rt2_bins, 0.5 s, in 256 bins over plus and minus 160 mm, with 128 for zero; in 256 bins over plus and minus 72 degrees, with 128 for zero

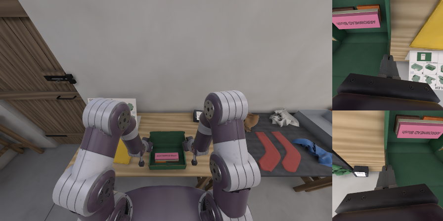R 404 -139 196, 59 9 -80, -22 97 -5, 2. L 402 110 194, 59 -9 -81, 22 97 5, 2. Base. Camera 24 -1 851, 73 -1 -69, -1 -100 0

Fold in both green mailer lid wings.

0 129 144 128 137 130 80 254 129 112 128 118 130 178 255 128 128 128
